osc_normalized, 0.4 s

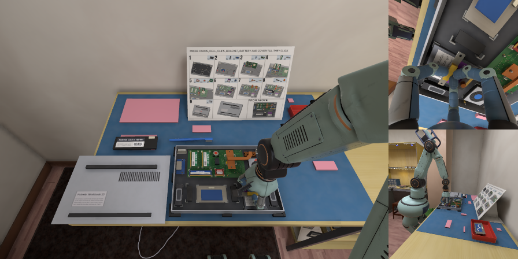R 276 15 23, 0 -1 -100, 100 -1 0, 7, tips 0 -19 133, 6 5 132, -6 5 133. Base. Head 0 52. Camera 50 210 648, 62 0 -79, 0 -100 0

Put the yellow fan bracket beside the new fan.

[-0.001, 0.000, 0.033, 0.000, 0.000, 0.000, 1.00, 0.000, 0.006, -0.006, -0.005, -0.005, -0.006, 0.010, -0.004, -0.007, 0.000, 0.000, 0.000, 0.000, 0.000]
